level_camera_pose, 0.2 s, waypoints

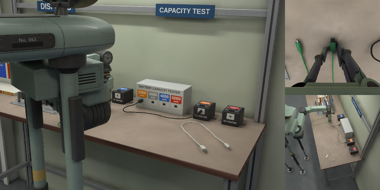R -181 502 1501, 0 100 0, 92 0 -39, 30. Base. Camera 1375, 1 28 96, 100 -2 0
R455625625500600500592500461030 B500500500

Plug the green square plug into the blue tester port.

R455627625500600500592500461030
